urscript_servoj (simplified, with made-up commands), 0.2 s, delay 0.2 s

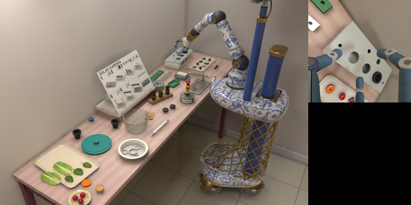R joints 11 34 -17 98 58 22 -5, 645 -221 1022, 59 -9 -81, 29 -91 31, 78, tips 0 -47 147, 41 23 147, -40 24 147. Torso joints 590. Base. Camera -474 1921 2074, 45 -70 -55, -84 -54 0
servoj([0.1990, 0.5980, -0.3053, 1.7187, 1.0054, 0.3787, -0.0947])
rq_move(116)
set_thumb([0.000, -0.047, 0.147])
set_index([0.041, 0.023, 0.147])
set_middle([-0.040, 0.024, 0.147])
set_torso([0.590])
set_base([0.000, 0.000, 0.0000])

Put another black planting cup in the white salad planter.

servoj([0.1201, 0.3944, -0.1796, 1.9497, 1.0123, 0.3162, -0.2032])
rq_move(114)
set_thumb([0.000, -0.048, 0.147])
set_index([0.041, 0.024, 0.147])
